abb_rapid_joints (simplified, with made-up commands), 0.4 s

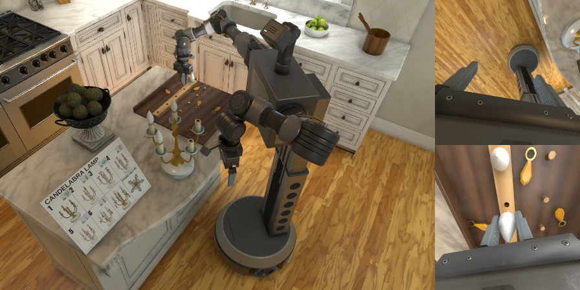R joints 97 80 -123 84 -65 4 41, 374 -657 99, 0 0 -100, -80 60 0, 30. L joints 159 50 -131 131 -78 41 159, 360 360 441, 0 0 -100, 0 -100 0, 110. Torso joints 917. Base. Camera 582 1066 1341, -17 -67 -73, -98 21 4
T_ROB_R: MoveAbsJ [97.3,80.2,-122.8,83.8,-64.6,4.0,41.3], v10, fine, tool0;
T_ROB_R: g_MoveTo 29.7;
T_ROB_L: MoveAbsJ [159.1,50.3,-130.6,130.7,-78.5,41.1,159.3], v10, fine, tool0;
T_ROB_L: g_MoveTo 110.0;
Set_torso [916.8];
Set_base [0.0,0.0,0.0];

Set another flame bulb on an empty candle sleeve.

T_ROB_R: MoveAbsJ [105.7,81.1,-116.5,97.6,-78.8,1.0,39.1], v300, fine, tool0;
T_ROB_R: g_MoveTo 24.7;
T_ROB_L: MoveAbsJ [159.1,50.3,-130.6,130.7,-78.5,41.1,159.2], v10, fine, tool0;
